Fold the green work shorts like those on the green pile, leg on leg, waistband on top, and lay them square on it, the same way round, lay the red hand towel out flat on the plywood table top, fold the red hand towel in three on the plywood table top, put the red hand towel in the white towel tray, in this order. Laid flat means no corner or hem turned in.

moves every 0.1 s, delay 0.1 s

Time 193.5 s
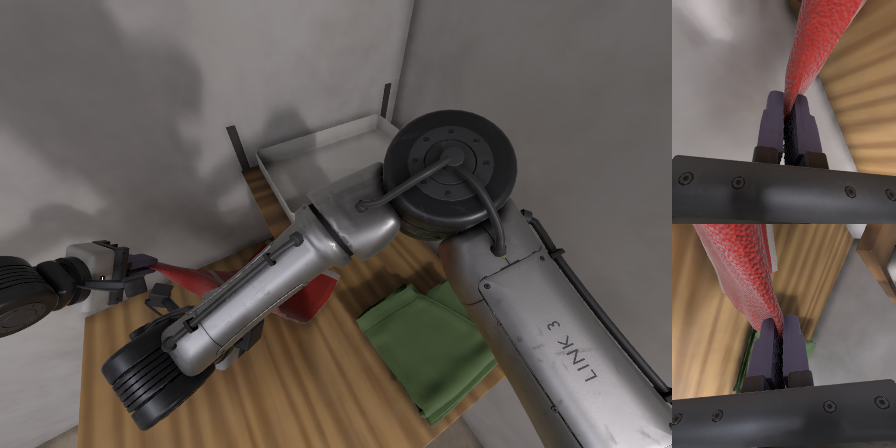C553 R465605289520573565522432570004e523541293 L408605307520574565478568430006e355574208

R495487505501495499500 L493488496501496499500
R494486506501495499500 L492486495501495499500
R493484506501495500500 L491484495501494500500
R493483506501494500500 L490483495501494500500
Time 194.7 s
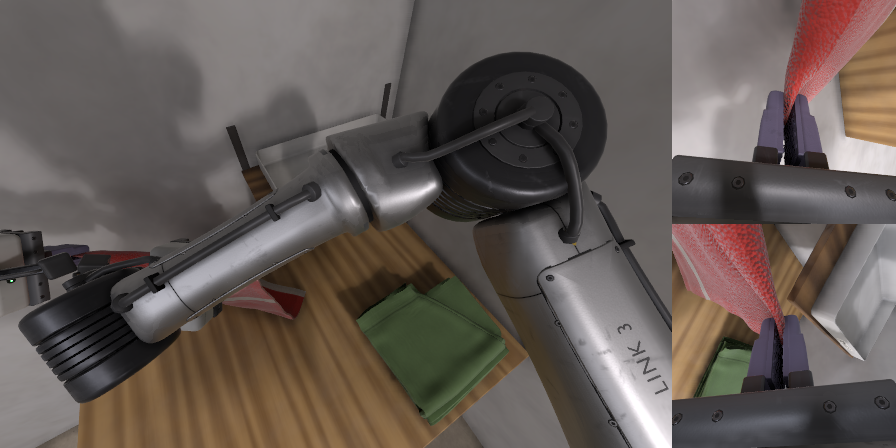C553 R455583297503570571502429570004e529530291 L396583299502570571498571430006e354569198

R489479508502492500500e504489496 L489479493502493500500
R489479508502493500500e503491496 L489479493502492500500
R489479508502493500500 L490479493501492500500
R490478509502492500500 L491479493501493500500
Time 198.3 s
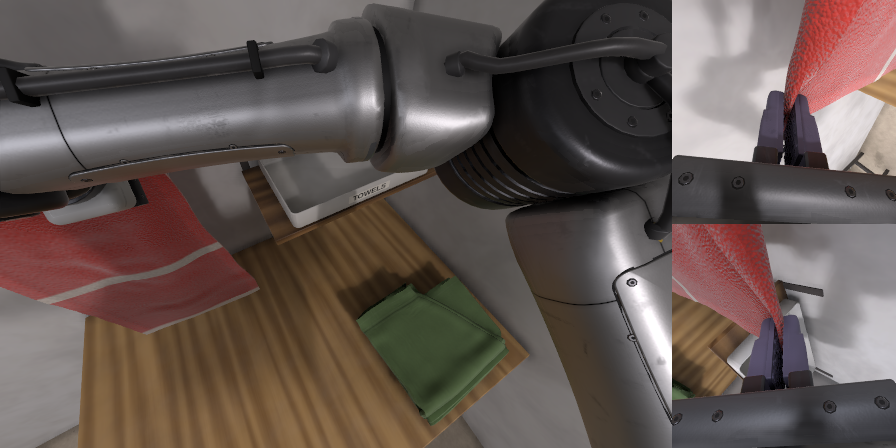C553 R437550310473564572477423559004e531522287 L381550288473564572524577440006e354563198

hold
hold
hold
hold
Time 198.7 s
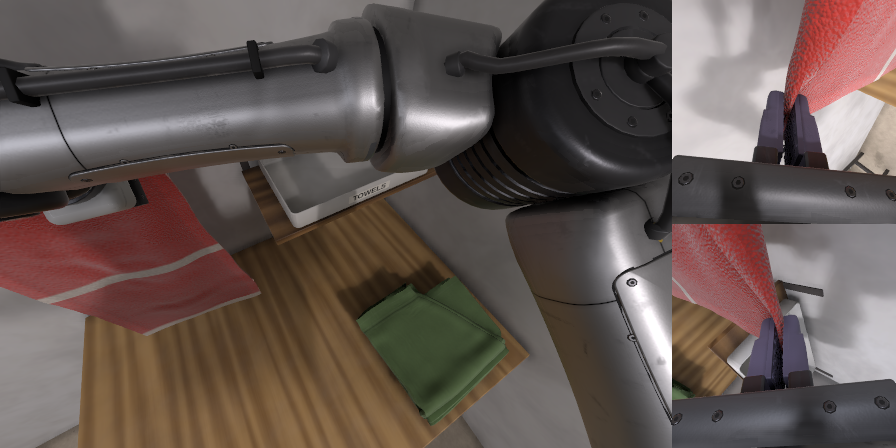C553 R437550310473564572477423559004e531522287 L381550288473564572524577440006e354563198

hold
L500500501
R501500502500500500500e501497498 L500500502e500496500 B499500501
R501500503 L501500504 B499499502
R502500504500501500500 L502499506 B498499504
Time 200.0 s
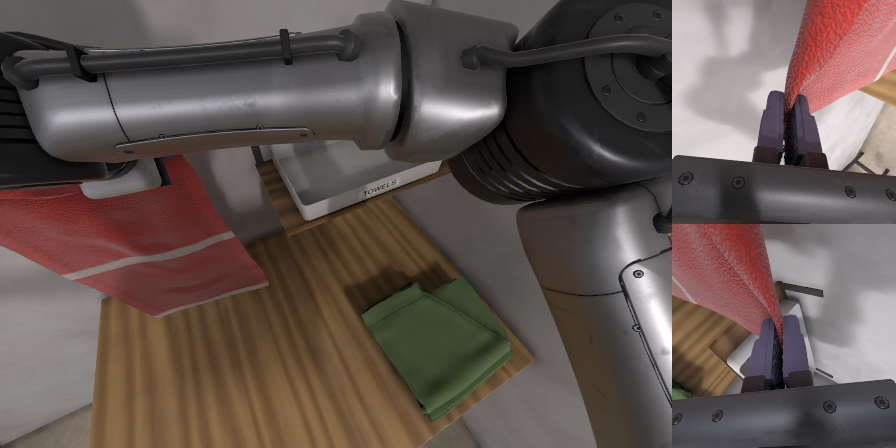C553 R442550319477564573481423561004e535523288 L385550301477564573520576439006e356560209

R512500518501504500500 L509500525501504500500 B489498518
R512500519501504500500 L510500527501504500500 B489497519
R515500520500504499500 L513500528500504500500 B488497520
R516500521500504499500 L514500530500504500500 B488497521
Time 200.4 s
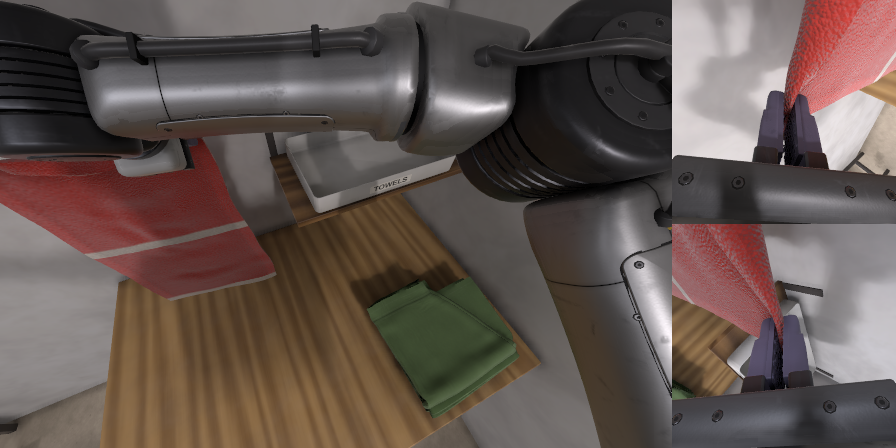C553 R448550327481564575484423562004e538524290 L390550312481564574516577438006e359559219

R516500521500504500500 L513500529500504500500e510494525 B487497522
R517500522500504500500 L515500530500505500500e511494525 B486498523
R518500522500504500500 L517499531501505500500e512496526 B486498524
R519500522501505500500 L518500532501505500500e514495527 B486497524
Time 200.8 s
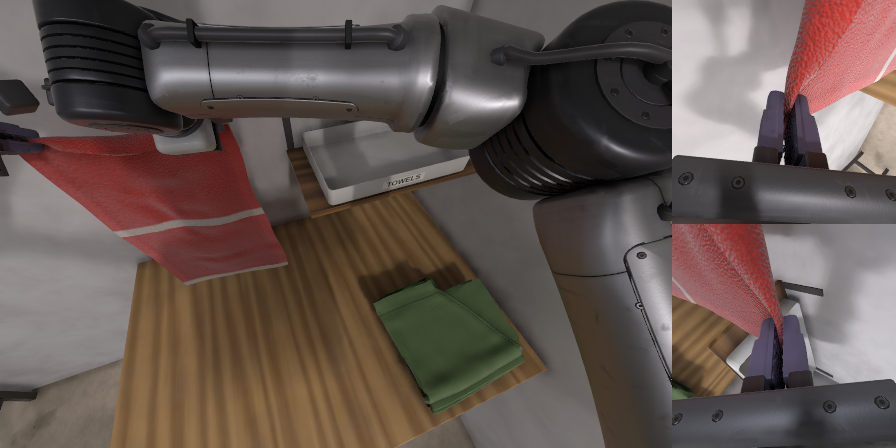C553 R455550336486564575488423563004e542526293 L396550326487564575512576437006e363558230

R521499522501505500500 L519500532500505500500e515496527 B486498524
R522499522500505500500 L520500532500504500500 B485499524
R521500521500504500500e512500503 L520499531500504500500 B485499524
R523500521500504500500e513500502 L522499531501505500500 B485499524
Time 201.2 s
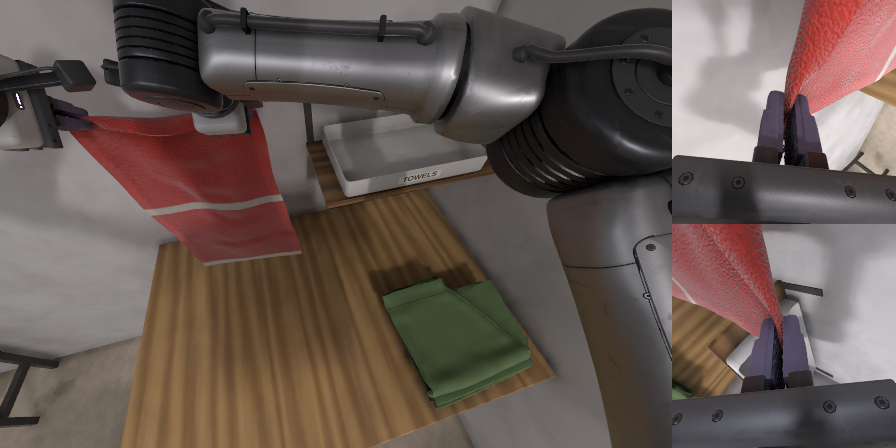C553 R464550346492564576493423564004e548526294 L405550340492565576508576436006e371556242

R524499521500505500500e512501503 L523500530501505500500 B486499524
R523499520500505500500e512502503 L522500529500505500500 B486499523
R522500519501504499500 L522499529500505500500 B486500523
R523501518501504499500 L523500528500504500500 B486500523
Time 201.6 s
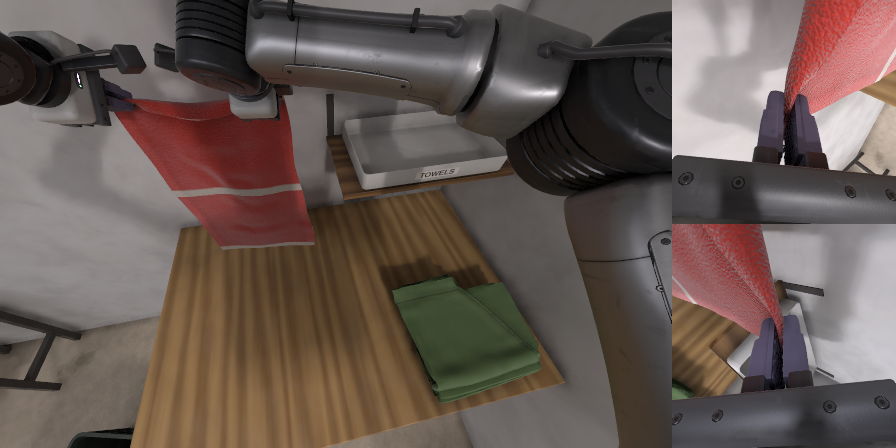C553 R474550355498564577498423564004e553527295 L414550353498564576503576436006e379555253

R523500517500504500500 L522500525501504500500 B487500522
R523499517500504500500 L523500524501504500500 B488500521
R521500515500504500500 L522500524500504500500 B488500519
R521500514500504500500 L521499522500503500500 B489501518
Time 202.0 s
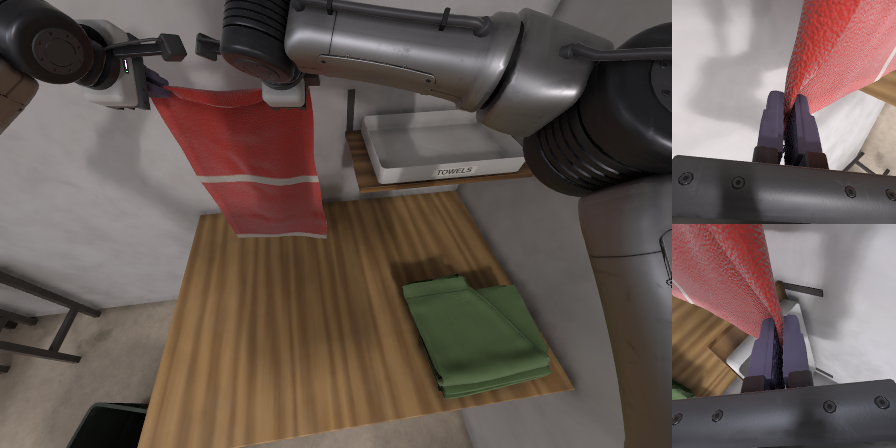C553 R484550362503564577502423564004e558529297 L424550364503564577499577436006e390554263

R520500513500503500500 L520500519500503500500e521494514 B490501517
R518500512501503500500 L519499518501503500500 B490501517
R517499511501503500500 L518499517501503500500 B491501515
R515500508500502499500e507498499 L516500514500503500500 B492501513
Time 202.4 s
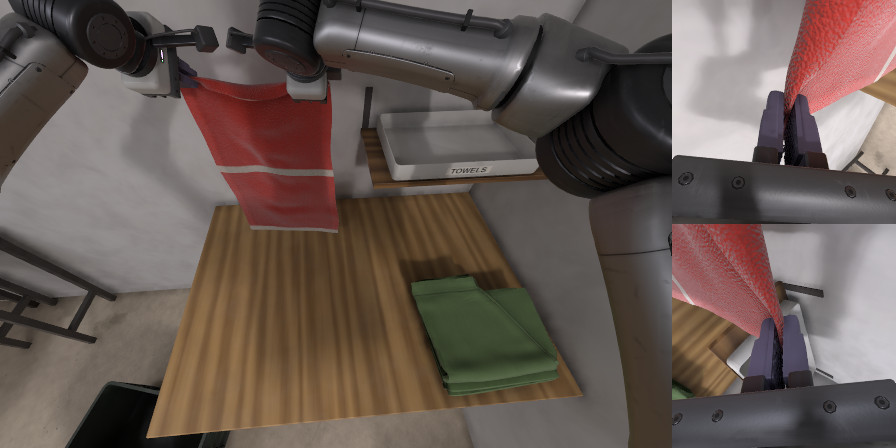C553 R493550368507564577505423563004e563530297 L433550373506564577495577436006e399553269

R514500508500502499500 L515500513500502500500 B493501512
R513499507500502500500 L513499511500502500500 B494501511
R511500505 L510500509 B495501509
R508500504500501500500 L508500507500501500500 B496500507
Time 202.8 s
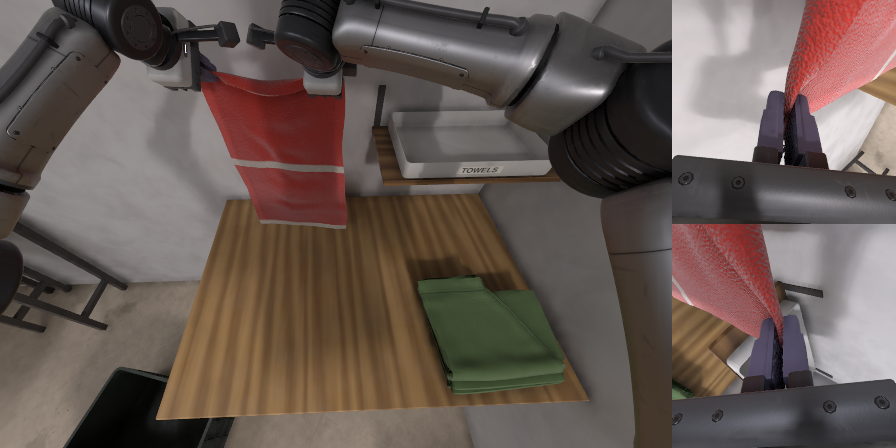C553 R499550371509564576507423564004e566530297 L439550378509564576493577436006e406552273

R505500503 L507500505 B497500505
R504499503 L505499504 B498501503
L501499502
R500500500 L500499500500501500500
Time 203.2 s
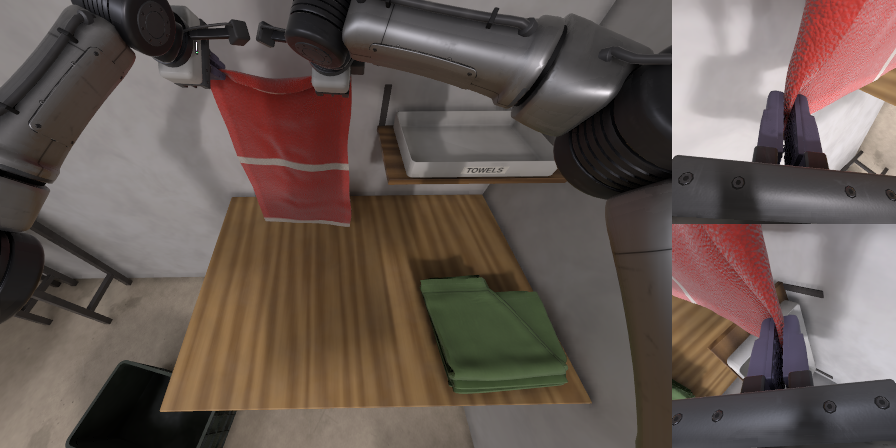C553 R501550372510564576508423564004e567530298 L442550380510564576492577436006e409552275

R501500500 L501500500
hold
hold
hold
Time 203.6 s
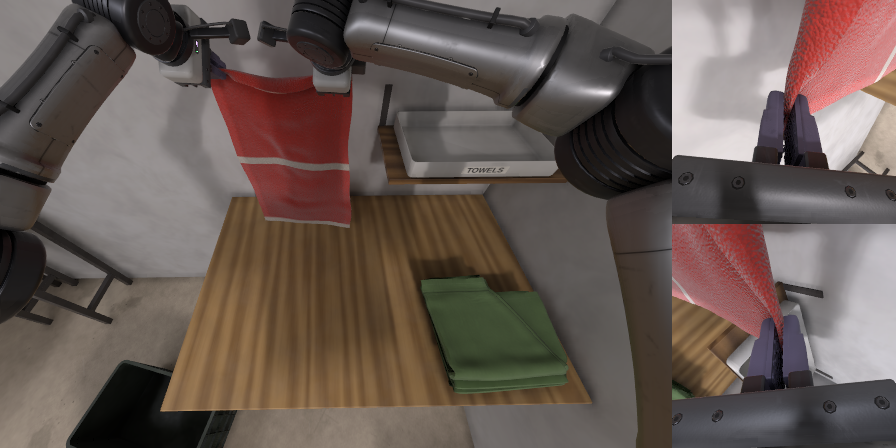C553 R501550372510564576508423564004e567530298 L442550380510564576492577436006e409552275

hold
hold
hold
hold
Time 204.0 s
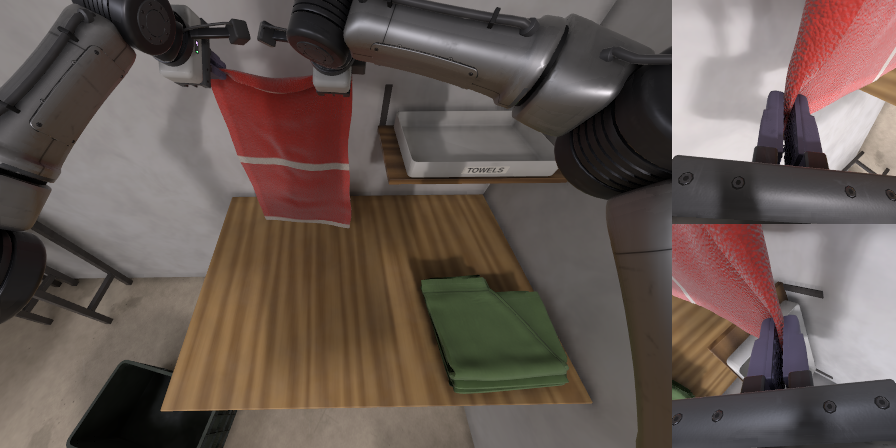C553 R501550372510564576508423564004e567530298 L442550380510564576492577436006e409552275

hold
hold
hold
hold
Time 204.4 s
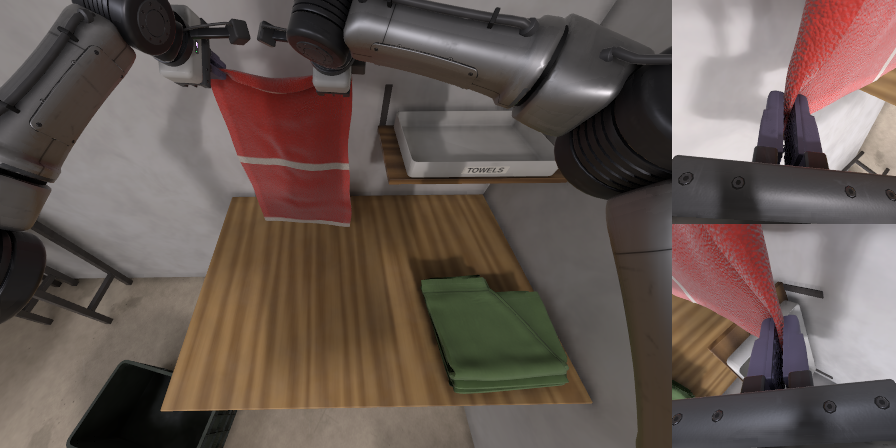C553 R501550372510564576508423564004e567530298 L442550380510564576492577436006e409552275

hold
hold
hold
hold
R500500511500498500500 L499500507500498500500
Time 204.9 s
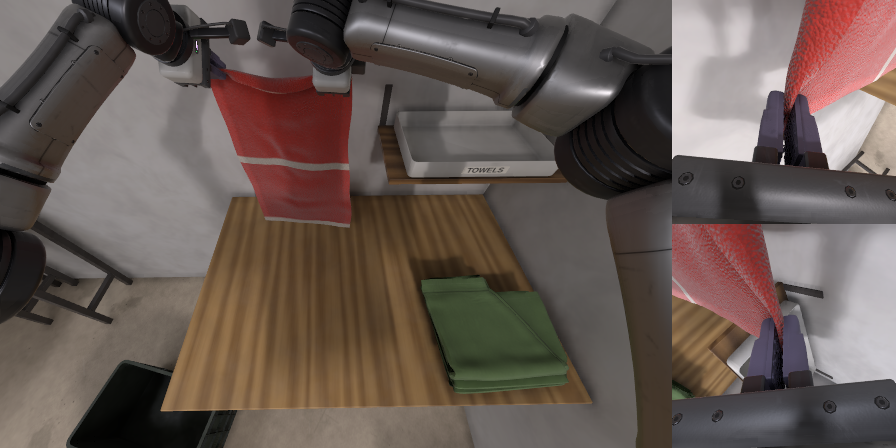C553 R501550372510564576508423564004e567530298 L442550380510564576492577436006e409552275

R501501521499497500500 L498500514500496500500
R501501523499496500500 L498501515500496501500
R500502520500496500500 L498501512499496501500
R500503517500496500500 L498502509499496500500
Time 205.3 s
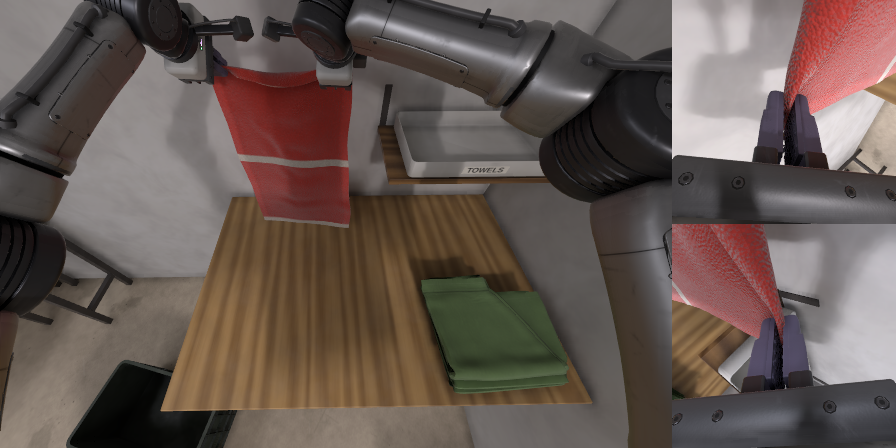C553 R501550380506565576505424565004e564534299 L441551385506565576495576435006e417551278

R500503515500496500500 L498503508500497500500
R500504513500497500500 L498504506500497500500
R500504510500497500500 L498504505500497500500
R500505508499497500500 L499504504499497500500
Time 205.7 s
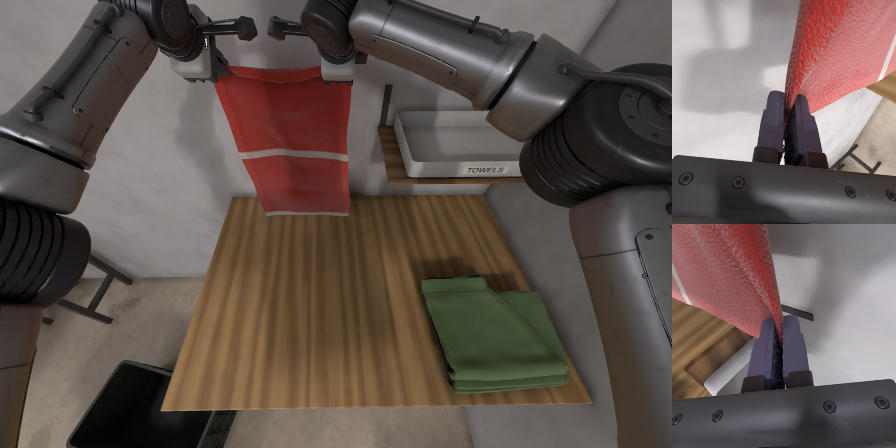C553 R501552387502566575502424565004e562537301 L440552388502566575498576434006e421550279

R500505507 L499505502499498500500
R500505506500498500500 L499505501500498500500
R500505504500498500500 L499506501500498500500
R501506502499499500500 L499506501499499500500
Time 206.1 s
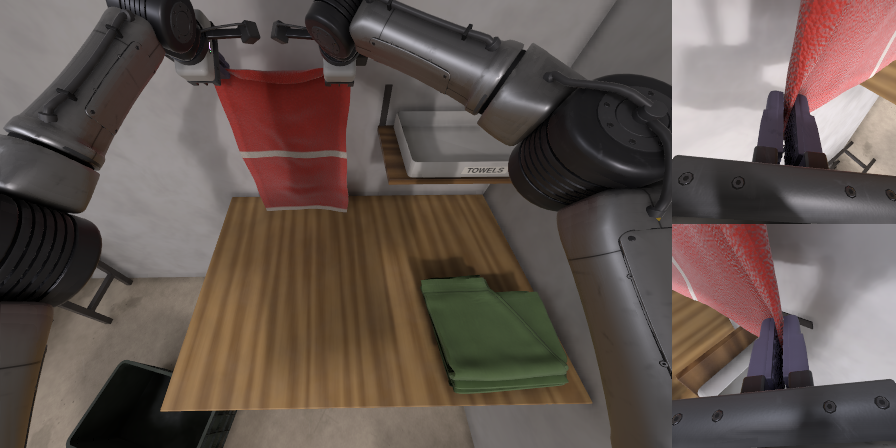C553 R501554389500566575500425566004e561539301 L440554389500566575500575434006e422551280

R501507501 L499507500
R501507498 L499507497
R500508494499499499500 L499508494
R500510490e509498499 L500510491499499500500
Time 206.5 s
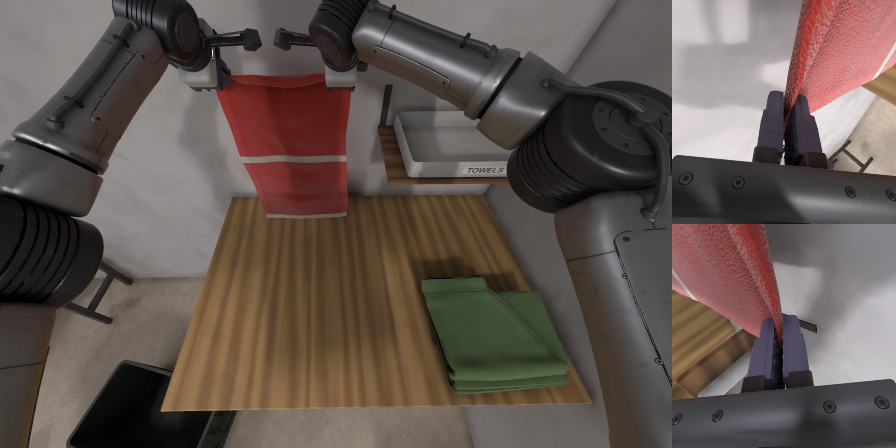C553 R501557389499567574500426567004e563540302 L439557389500567575500575433006e419553279

R501511487499500500500 L500511487
R501512484 L500512484
R500514482 L499514482e474507491
R500514482 L500515482499501500500
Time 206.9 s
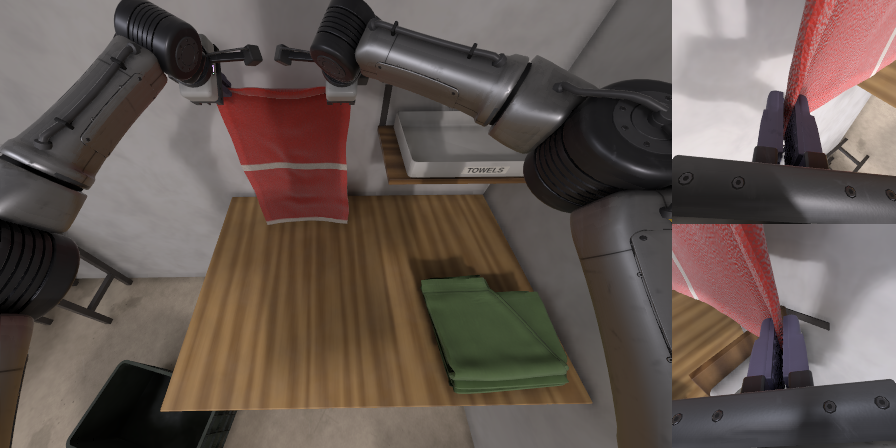C553 R501562383499568574500426568004e569540302 L439562383499567574501574433006e409557276

R500514482499500500500 L500514482
R501515483 L500515482499500499500
R501516482499500499500 L500516482
R500517482498500499500 L500517482498500500500
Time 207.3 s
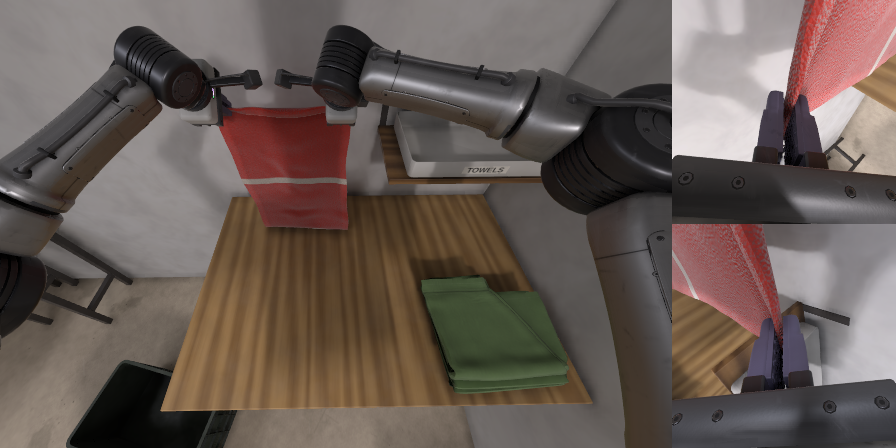C553 R502569375499568573500427568004e574541301 L439569375500568573501573432006e400561272

R500518481e508501499 L500518482
R500519481e509501499 L500519481
R500519480499500500500 L499520480499500500500
R500521479 L499521479499501500500
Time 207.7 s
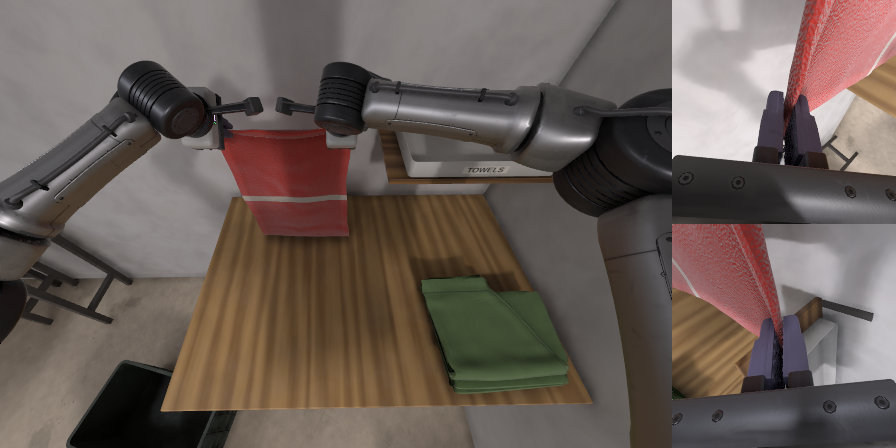C553 R502577367500569572500428569004e577542301 L440577366500569572500572431006e393566268

R500522479498499500500 L500522479498501500500e484508488
R501522478 L500522479
R501522478 L500523478
R500523478499500500500e504503501 L500523477499501500500
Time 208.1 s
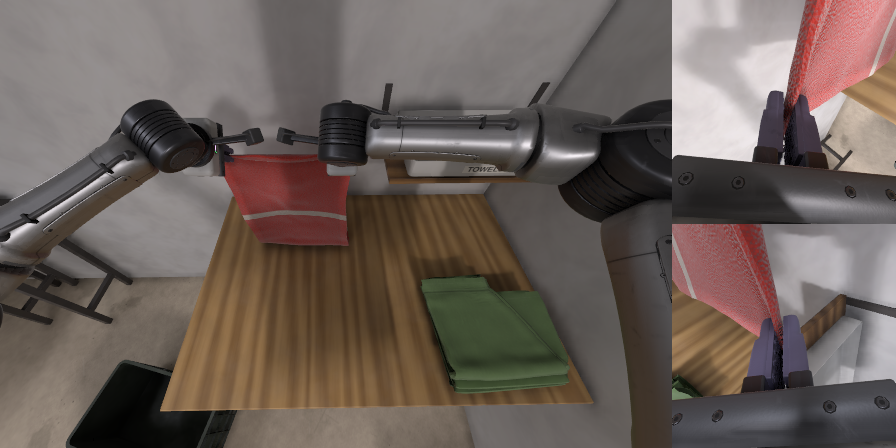C553 R502586357499570571499429570004e581545302 L439586357500570571500571430006e386569263

R500525477498500500500 L500523477498501500500
R500524477 L500524478
R501524477498500499500 L500525477498501500500
R500524477 L500524477
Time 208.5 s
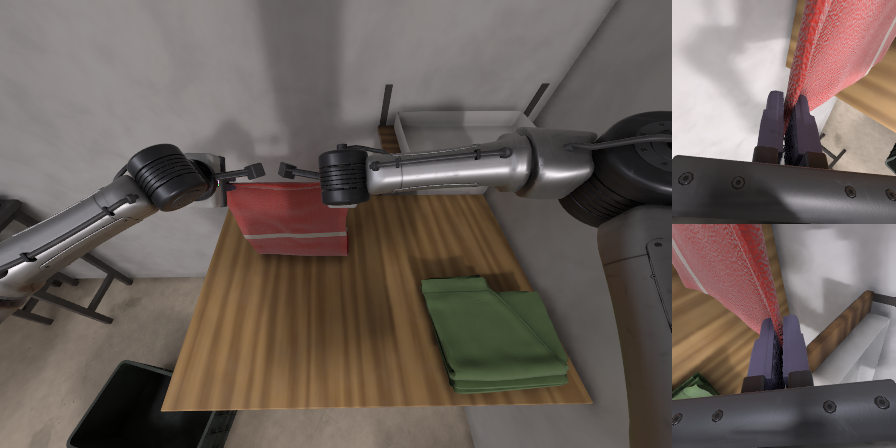C553 R502597347499571570500430571004e582548302 L440597347501571570499570429006e380575257

R500524477498500500500 L500524477
R500524477 L500524477499501500500
R500524477 L500524477498501500500e489508487
R500523477498500499500e495509503 L500523478498501500500
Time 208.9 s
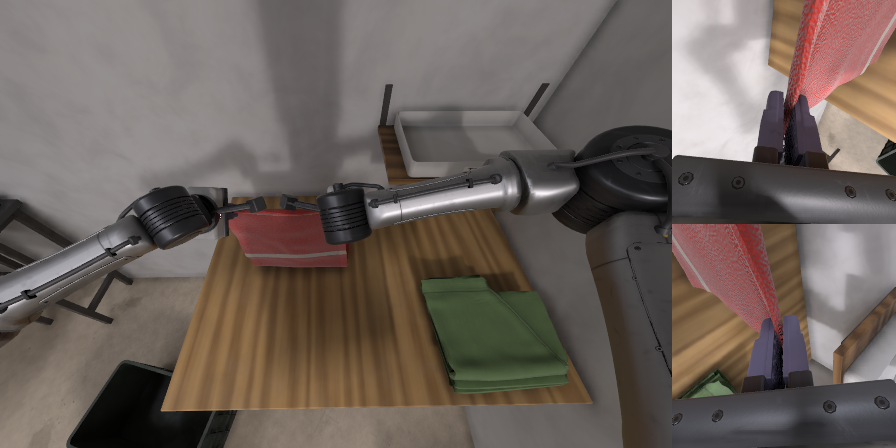C553 R502607337499573569500431573004e581553304 L440607336502573569498569428006e375580252

R500523477e495508503 L500523478
R500522478e494509503 L500523478499501500500
R500523477498500500500 L500523477498501500500
R500522477 L500522478
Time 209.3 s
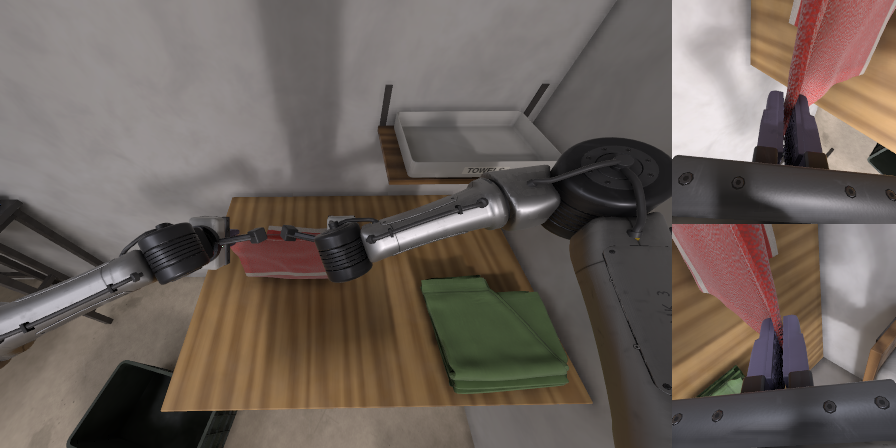C553 R502619326499574567499433574004e579558305 L440619325503574567497567426006e372584247

R500521478498500500500 L500522478499501500500
R500521478 L500521478499501500500
R500521479 L500521478498501500500
R500522479498500500500 L500521478498501500500
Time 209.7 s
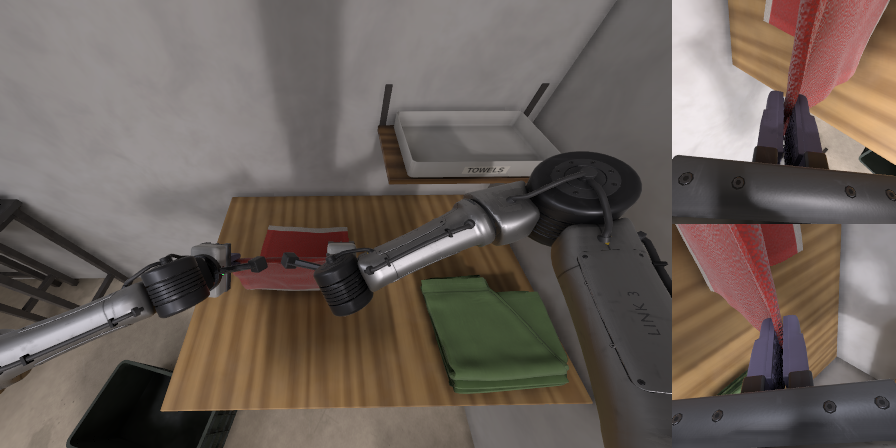C553 R502627317499575566500434575004e576564306 L440627317504575566496566425006e369589241

R500521478 L500521478499502500500
R501521478e489513502 L500521478499502500500e495507488
R501521477499500500500 L500521478e496506489
R500521478498500500500 L500521479499501500500
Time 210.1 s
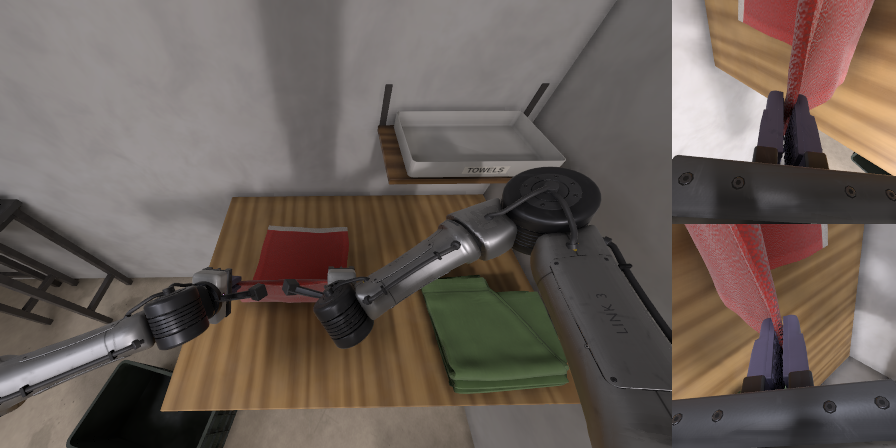C553 R502636308499576565500435576004e571571307 L440636307505576565494565424006e367593236

R500521478 L500521478498502500500
R500521478498500499500 L501521478
R500521478 L500521478499501500500e497518483
R500521478498500500500 L500521478498502500500e498518482
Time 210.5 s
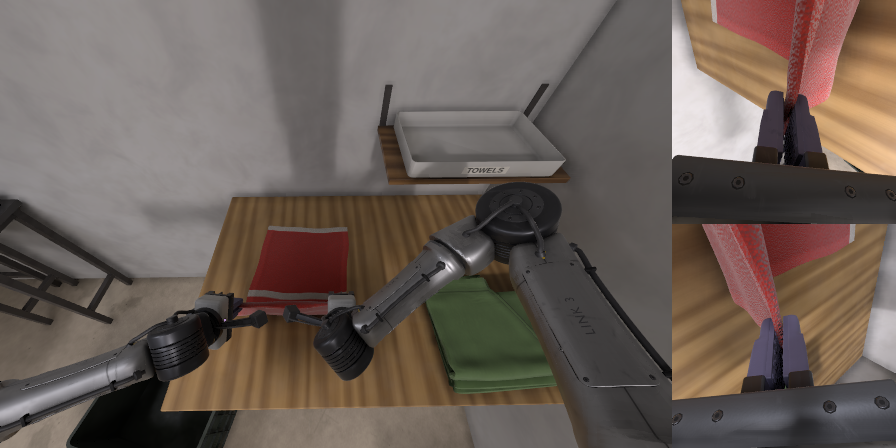C553 R502645298500578563499437578004e566579307 L440646298506577563492564423006e365599229

R500521477 L500521478e497511485
R500521478 L500521478499502500500e498510485
R500519480499500500500 L500519479499502500500e500516482
R500512487 L500512487
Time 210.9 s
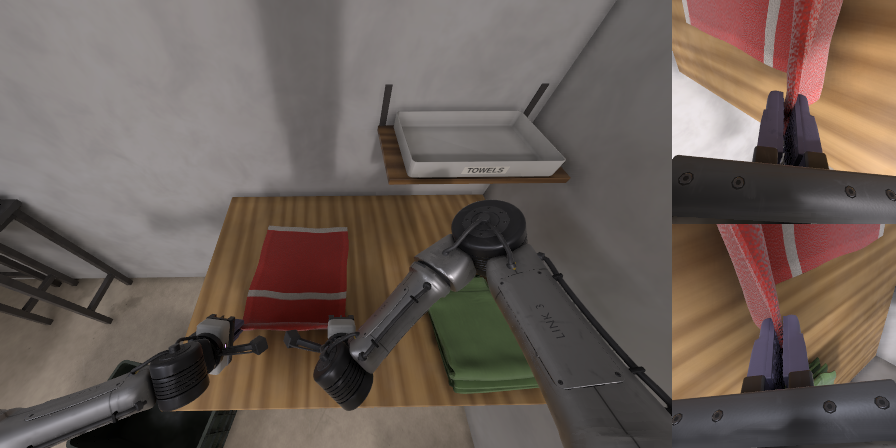C553 R502654288500578562500438578004e561589306 L440655288508579561490562422006e365605222

R501504495 L500504496
hold
hold
hold
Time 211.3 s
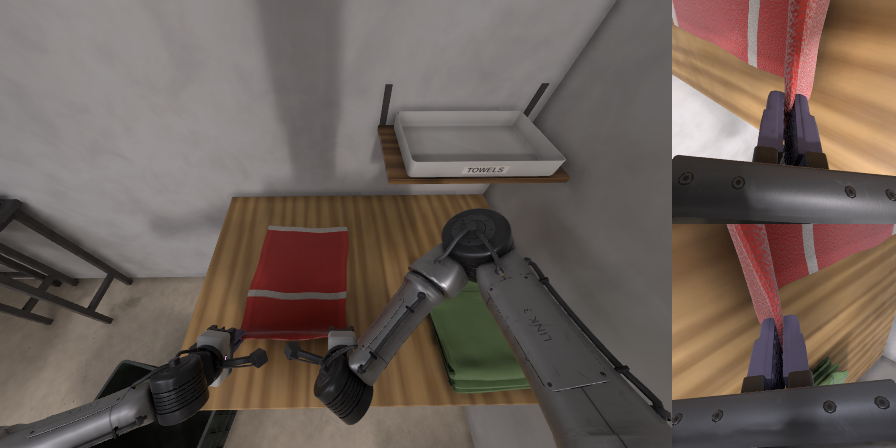C553 R502656286500579562500438579004e561590306 L440657286508579561490562422006e364606221

hold
hold
hold
R499508492 L499508493
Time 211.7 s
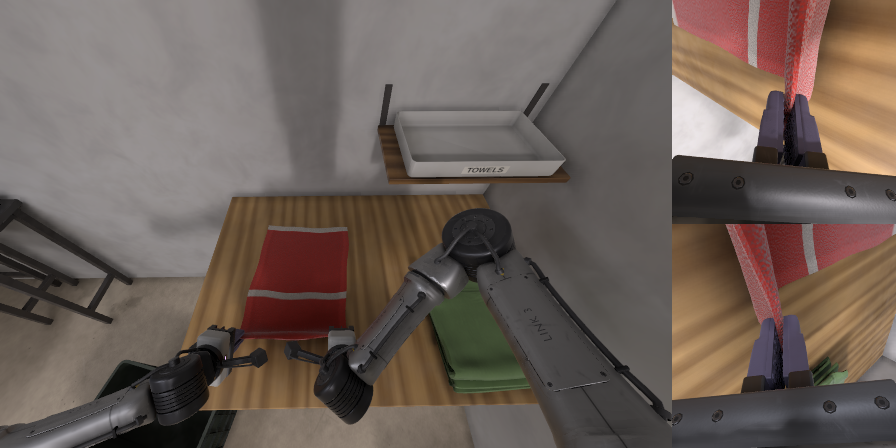C553 R502656286500579562500438579004e561590306 L440657286508579561490562422006e364606221

R498515484 L498515485500501501500
R497518480500501500500 L497518481e499510483
R497517481 L498517483500501500500e499512480
R498516484 L498516485
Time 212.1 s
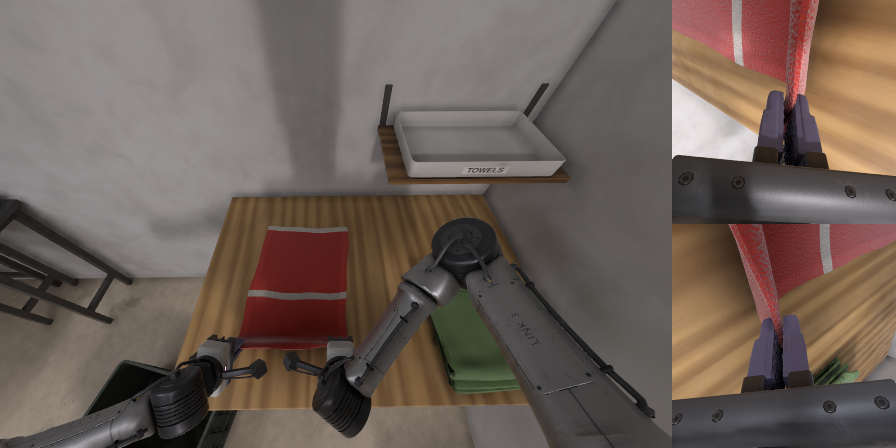C553 R501663280500578562501438578004e555598304 L439663280508579561489562422006e364610214

R498515485 L498515486501501500500
R498515485500501500500 L498514487
R498513486 L498514487e501509484
R499512487 L498513488
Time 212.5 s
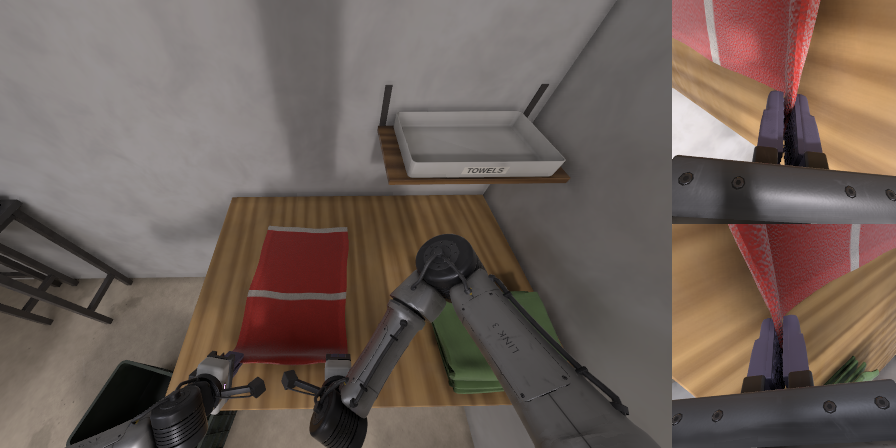C553 R500669273501578562501438578004e551606301 L438669274509578562488562423006e364613208

R499512488500500500500 L499512489
R499511490e490510494 L499510491501500500500
R498509491 L498509491501501500500e500505488
R499508491500500500500 L498509491e501505487
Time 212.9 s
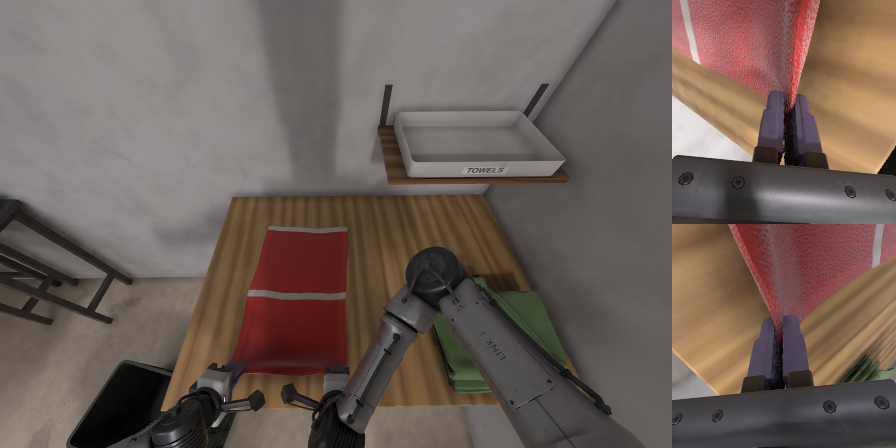C553 R500674268501578563501437578004e547610298 L438674269509578562488563423006e364615203

R500509491501501500500 L499509492e501505489
R499509491 L500508493501500500500e502505490
R499507493 L500507493e501504491
R499506494 L499506494e501504491
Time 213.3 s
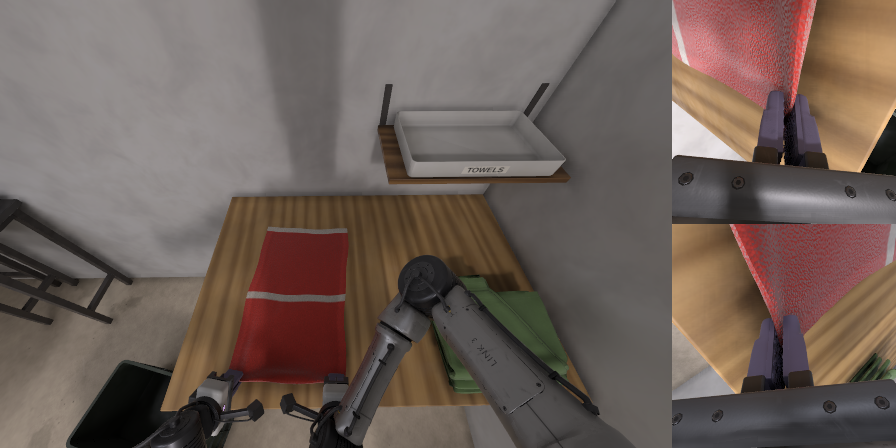C553 R499678264501577564502436577004e545614296 L437678266510577563487564424006e365617199

R500506495500500500500 L499506495e501504491
R500503497
L500501499501500500500
R500500500500500500500
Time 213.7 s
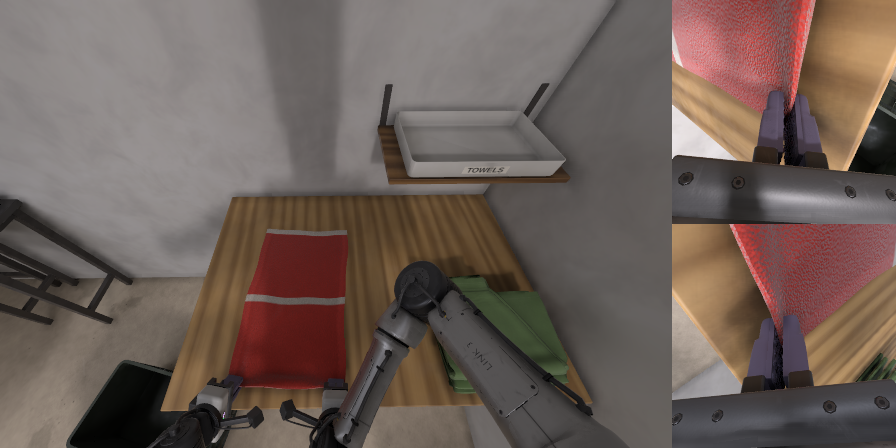C553 R499679263501577564502436577004e544616295 L437680264510577563487564424006e365618196

hold
hold
R500499501500500500510 L500499501500500500506
R500498502500500500514 L500498503500500500512
R500497503 L501497503
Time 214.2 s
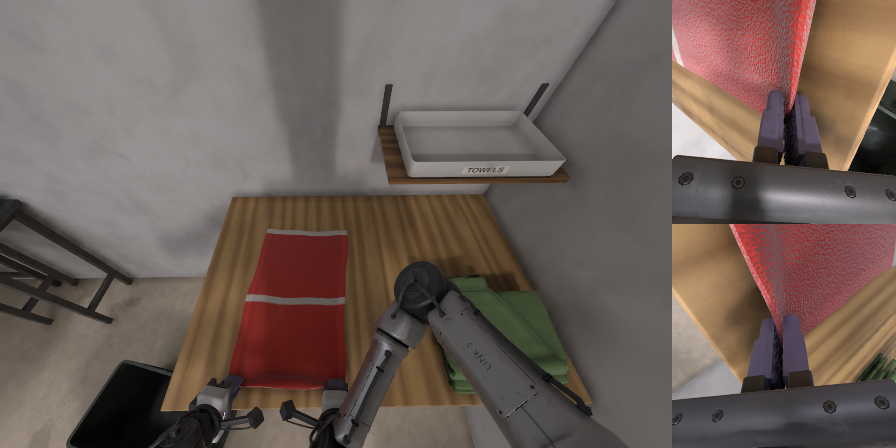C553 R499679263501577564502436577006e544616295 L437679264510576564488565425008e365618196

R500498503500500500513 L501497503500500500512
R500498503 L500498503
R500498503500500500506 L500498502500500500506
R500498503 L500498502
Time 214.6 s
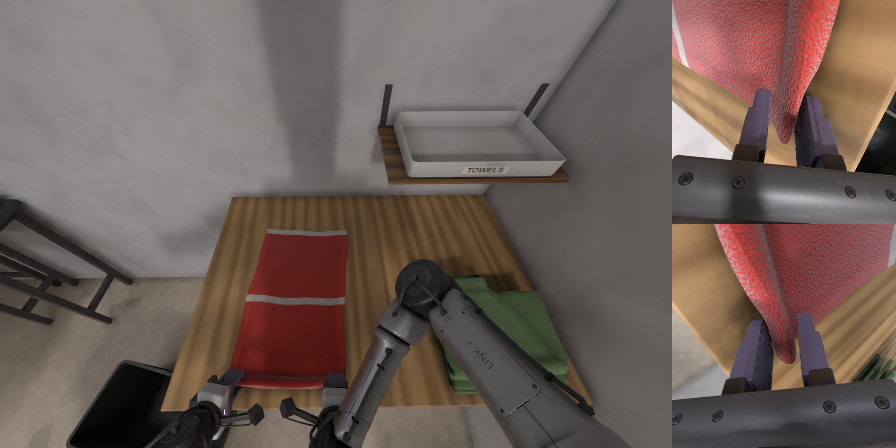C553 R499678264501577564502436577028e545614296 L437678266510576564487565425029e365618197

R500498502 L501498503
hold
R501499501
hold
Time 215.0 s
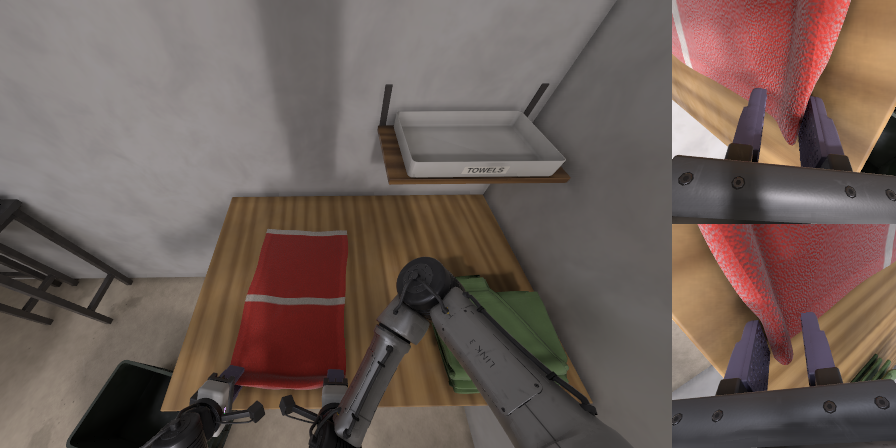C553 R499678265501577564502436577030e545614296 L438678267510576564487565425030e366618198

R500500499 L500500499
R500500495 L500499495
R500500491 L500499491
R500500489 L500500489
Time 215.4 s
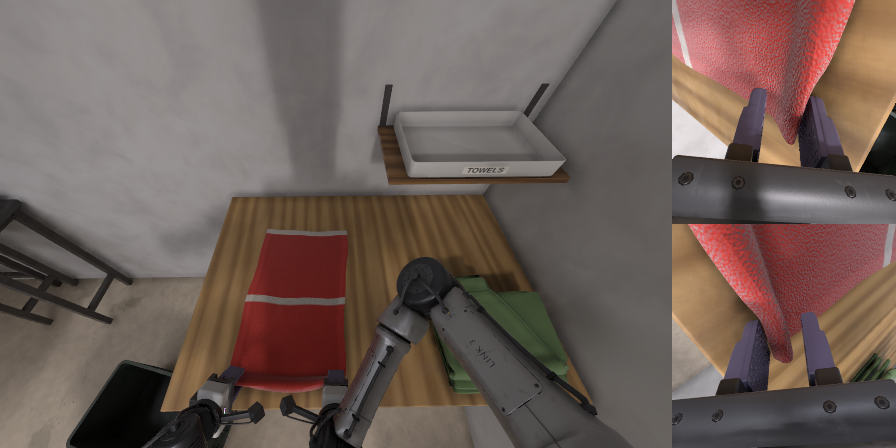C553 R499677264501577564502436577030e545615295 L437678265510576564487565425030e365618196

R500500490 L500500490
R500499492 L500499492
R500498493 L500498493499500500500
R500496493497500500500 L500496493497500500500
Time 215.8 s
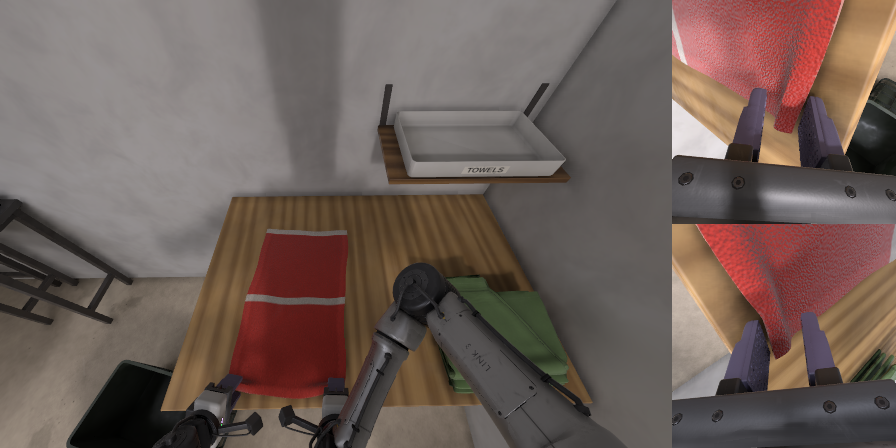C553 R499677260501577564502436577030e543617294 L437677261510577564488564425030e365617194

R500493493494500500500 L500493493495500501500
R500489496493500500500 L500489495493500501500
R500486497493500500500 L501486497493500501500
R499484500492500500500e508488508 L500485501492500501500
